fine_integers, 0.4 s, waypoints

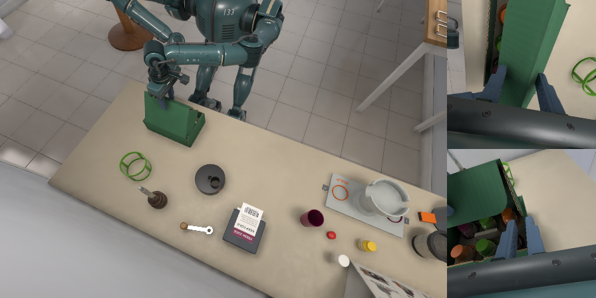R 484 -103 914, 89 -4 -46, -6 -100 -2, 14. L 547 -6 958, 7 -1 -100, 100 0 7, 46. Base. Camera 914 384 1612, -38 -16 -91, -41 91 1
48409,-10308,91439,26699,-926,16322,1444,54739,-560,95827,21847,21738,607,4550,0,0,0

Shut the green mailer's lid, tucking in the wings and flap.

47920,-17050,92130,28751,-1000,12056,1444,52247,-528,93182,20213,20260,3605,4501,12,13,1
